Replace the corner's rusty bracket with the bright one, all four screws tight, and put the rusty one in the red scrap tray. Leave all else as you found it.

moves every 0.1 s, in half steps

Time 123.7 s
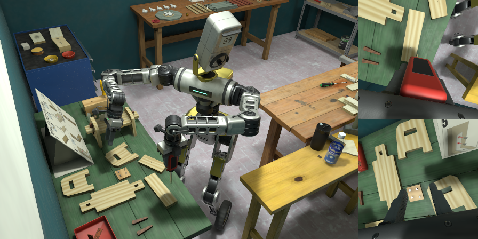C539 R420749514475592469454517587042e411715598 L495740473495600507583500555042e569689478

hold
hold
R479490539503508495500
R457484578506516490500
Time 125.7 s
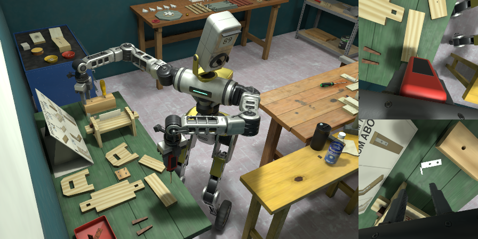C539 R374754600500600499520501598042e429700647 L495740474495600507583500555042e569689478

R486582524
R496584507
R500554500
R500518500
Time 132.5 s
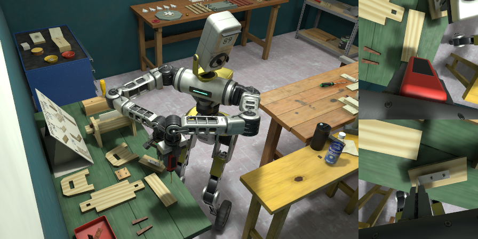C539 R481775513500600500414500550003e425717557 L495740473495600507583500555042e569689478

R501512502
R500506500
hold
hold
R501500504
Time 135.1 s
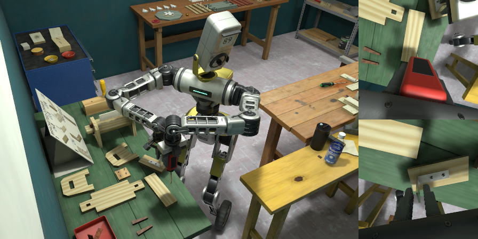C539 R482776513501600501413500549020e425718557 L494740473495600507583500555042e569689478

R493448498498496501500
R482450496496488499500
R461468494493476498500
R435494488489460499500
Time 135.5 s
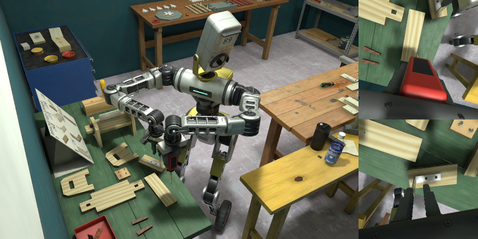C539 R476767512502600497407503538020e422714561 L495740473495600507583500555042e569689478

R419512484485450500500
R415518483484446500500
R415518483484446500500
R415518483484446500500
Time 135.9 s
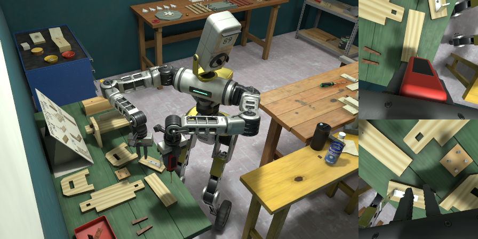C539 R458770509505599487400505499020e416715574 L495740473495600507583500555042e569689478

R415518485484446500500
R415518485484446500500
R417518485484446500500
R417518485483446498500
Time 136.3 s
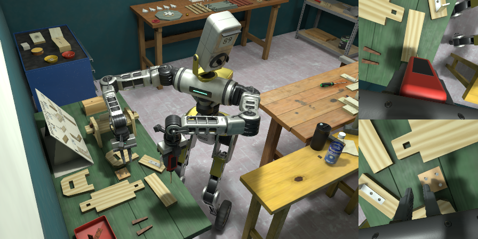C539 R440774505513597478408503460020e413717585 L494740473495600507583500555042e569689478

R429530488485452500500
R446554492490464501500
R469554494494478502500e502516501
R487530497e501504498
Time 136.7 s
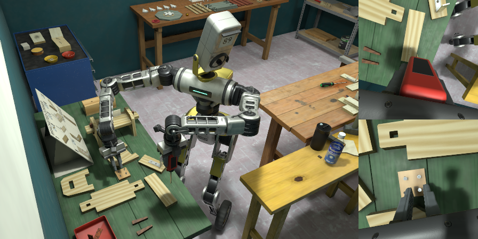C539 R430784503519595476420500441020e413720588 L494740473496600507583500555042e569689478

R498506499498498501500
hold
hold
R501510502
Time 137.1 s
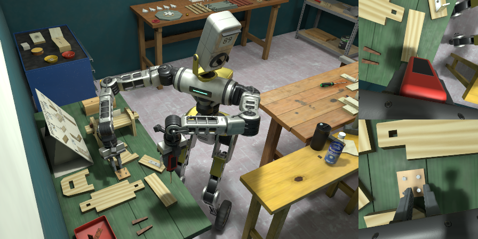C539 R430784503519595475420500440020e413720588 L494740473495600507583500555042e569689478

R502520501498500499500
R502526499
R502524499498500499500
R502516499
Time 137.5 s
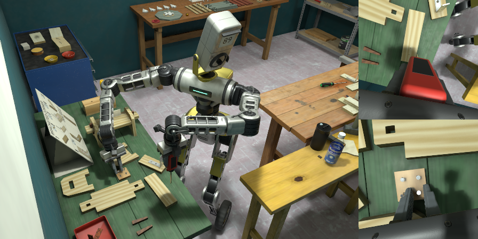C539 R430789503520595474420500440020e413722588 L494740473495600507583500555042e569689478

hold
hold
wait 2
R500498500500502500497
R500498500500502500497
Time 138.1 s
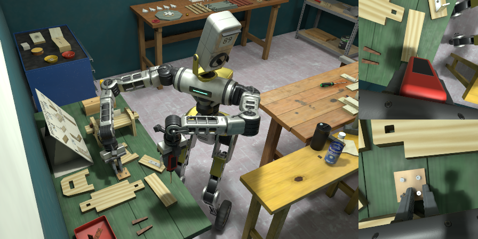C539 R430789503520594474419500441017e413722588 L494740473495600507583500555042e569689478

R500500500500500500497
hold
R500500500500500500497
hold
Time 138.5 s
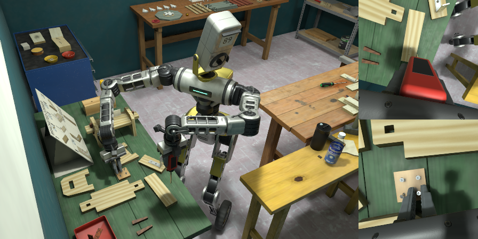C539 R430789503520594474419500441011e413722588 L494740473495600507583500555042e569689478

R500500500500500500497
hold
R500500500500500500497
hold
hold
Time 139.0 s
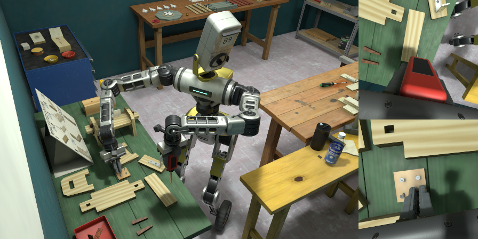C539 R430789503520594474419500441007e413722588 L494740473495600507583500555042e569689478

hold
R500486500
R500474500
R500478500500498500500
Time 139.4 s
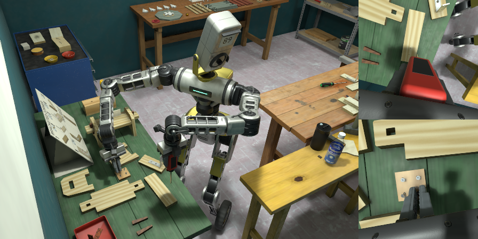C539 R430787503519594474419500441006e413721588 L494740473495600507583500555042e569689478

hold
hold
R534484512500482500500
R570466521500464500500
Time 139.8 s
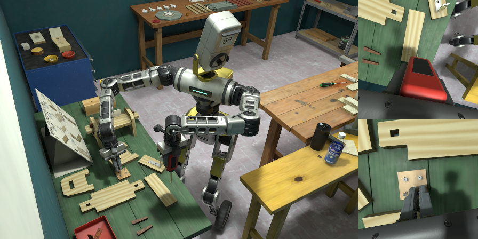C539 R433785504521594475423500437006e413721589 L494740473496600507583500555042e569689478

R590466526502454499500
R595480529502452499500
R597488530502450499500e503494479
R597488530502448499500
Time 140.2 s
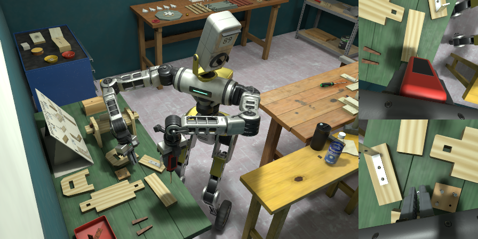C539 R450780509527595483445501417006e413720586 L494740473496600507583500555042e569689478

R597488530502448499500
R593494529502452499500
R577506525502458499500
R559520519502468499500
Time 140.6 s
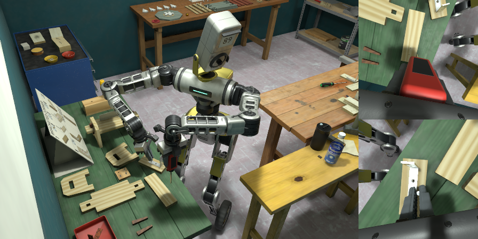C539 R471778516531595496482502402006e415721579 L495740473495600507583500555042e569689478

R534528512502482499500
R511526503
R500516500
hold
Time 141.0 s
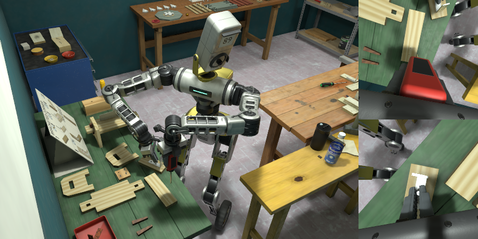C539 R475783517532595499490503401006e416723576 L494740473495600507583500555042e569689478

hold
hold
R499502498496502493500
R499504498494502487500
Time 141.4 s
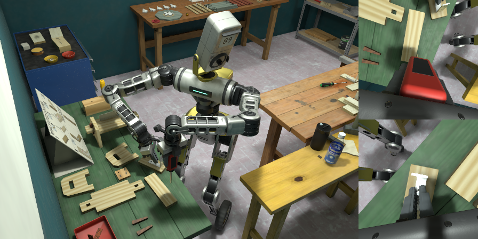C539 R476784517535594498489501401006e416724577 L495740473495600507583500555042e569689478

R499508498495500489500
R500508500
hold
R500502500
hold
R500500500
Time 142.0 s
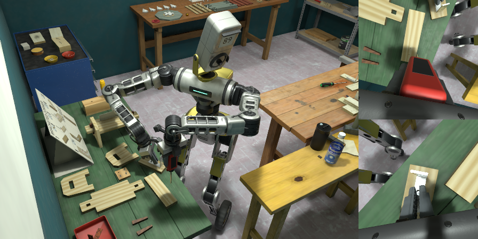C539 R475785517538592496490500401006e416725579 L494740473495600507583500555042e569689478

hold
R501498502502500499500
hold
R502502499
R502508499
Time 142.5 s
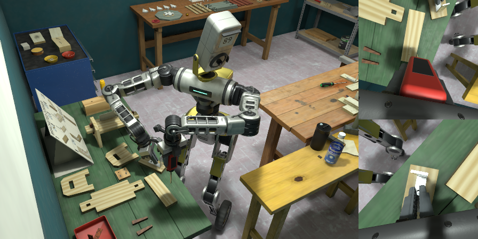C539 R476785517538592497490501401006e416725579 L494740473495600507583500555042e569689478

R500510500
R500508500
hold
hold
R501492504
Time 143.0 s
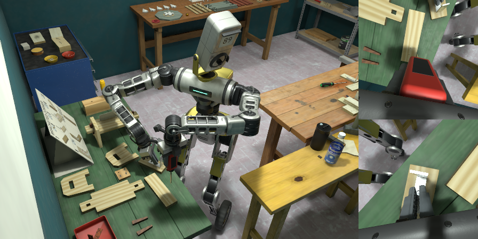C539 R476786517538592497490501401006e416726579 L495740474495600507583500555042e569689478

R504480507
R508480516
R512490522
R508496516
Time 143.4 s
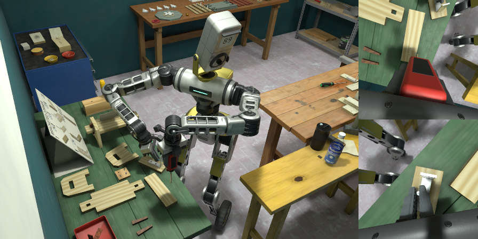C539 R477783520538592497490501401006e415724581 L495740473495600507583500555042e569689478

hold
hold
hold
R495502491
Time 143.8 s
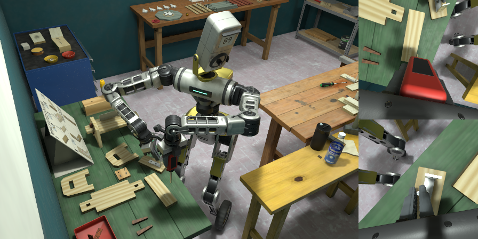C539 R477783521538592497490501401006e415724581 L494740473495600507583500555042e569689478

R492504484e501494489
R491506482
R492506486
R496508493
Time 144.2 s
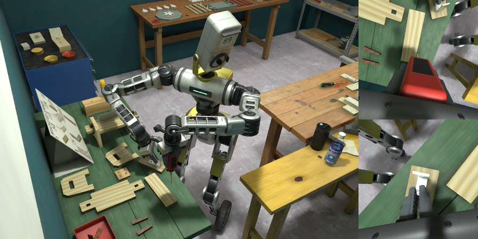C539 R476784517538592497490501401006e416724579 L495740473495600507583500555042e569689478

R497508497
R500506500
hold
hold
R500500500
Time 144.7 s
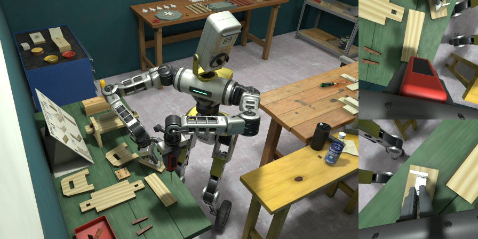C539 R476785517538592497490501401006e416724579 L494740473495600507583500555042e569689478

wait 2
R500500500498498499500
R500504500
R500506500500500500500
R500508500
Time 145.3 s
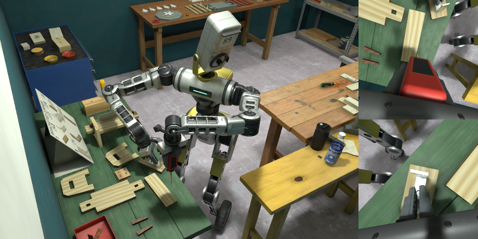C539 R476786517539592497490500400006e416725579 L494740474495600507583500555042e569689478

R500508500
hold
hold
R501494504
R505482509
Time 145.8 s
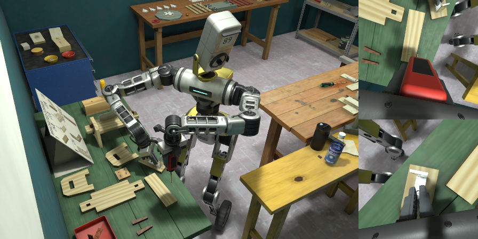C539 R476786517539592497490501400006e416725579 L494740473495600507583500555042e569689478

R510478516
R512488522
R508496516
hold
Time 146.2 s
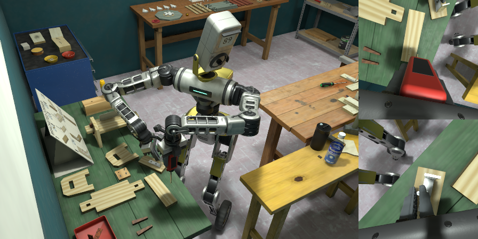C539 R478783521539592497490500400006e415724581 L494740474495600507583500555042e569689478

hold
hold
R496502493
R492504484500502500500
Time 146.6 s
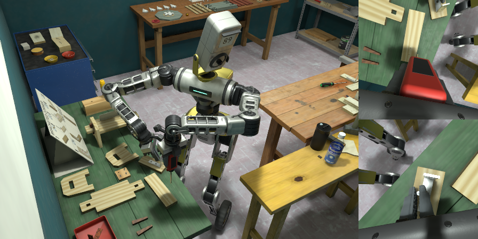C539 R477783520539592497490501401006e415724581 L494740474495600507583500555042e569689478

R491504482499502498500
R494506485
R495508491
R497508497
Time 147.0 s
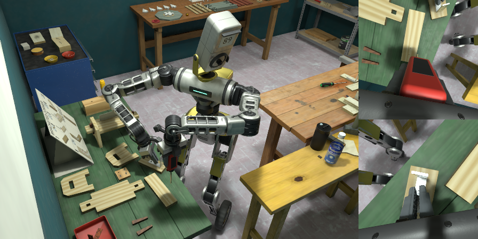C539 R476785517539592496489501401006e416725579 L494740473495600507583500555042e569689478

hold
R500502500
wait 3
R501500502
R501502502
R501506502
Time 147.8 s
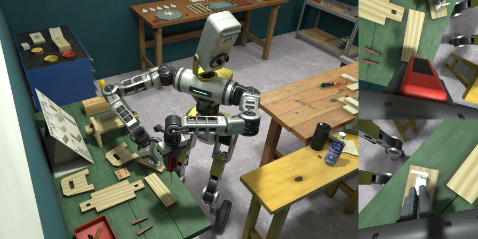C539 R476785517539592496489500401006e416725580 L494740473495600507583500555042e569689478

R500508500
R500508500
R500506500
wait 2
R503492503
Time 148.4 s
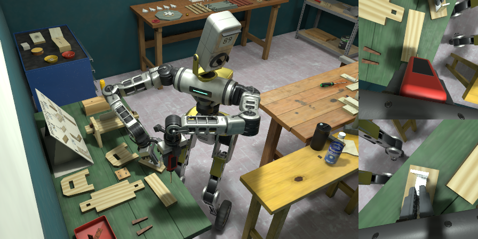C539 R476786517539592496489500401006e416725580 L495740474495600507583500555042e569689478

R504482507
R508480514
R510488522
R508496516
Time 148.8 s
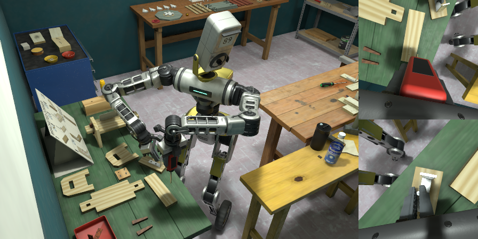C539 R477783520539592496489500401006e415724581 L495740473495600507583500555042e569689478

hold
hold
hold
R494500493499498498500
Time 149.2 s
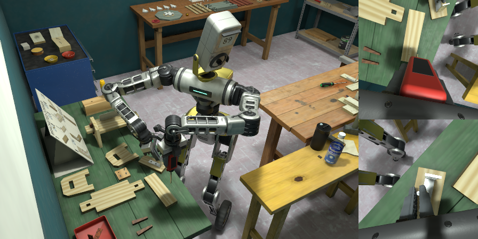C539 R478783521539592496489500401006e415724582 L494740473495600507583500555042e569689478

R490502484
R487504483
R490506486
R494506493
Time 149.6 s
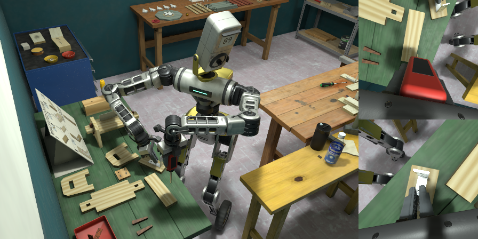C539 R475784517540592496490500400006e415725580 L494740473495600507583500555042e569689478

R497508497
R500506500
hold
hold
hold
